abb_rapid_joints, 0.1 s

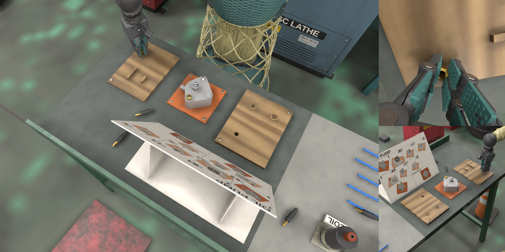R joints 148 64 31 131 104 73 8, 533 -336 35, 0 -1 -100, 71 -71 0, 13. Torso joints 525. Camera 1184 45 824, -43 -12 -89, -27 96 0
MoveAbsJ [147.5,63.8,30.6,131.3,103.8,72.7,7.9], vmax, fine, tool0;
g_MoveTo 12.9;
Set_torso [525.1];

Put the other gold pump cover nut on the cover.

MoveAbsJ [145.3,61.2,34.6,130.8,105.8,72.7,-3.3], vmax, fine, tool0;
g_MoveTo 0.0;
Set_torso [526.5];
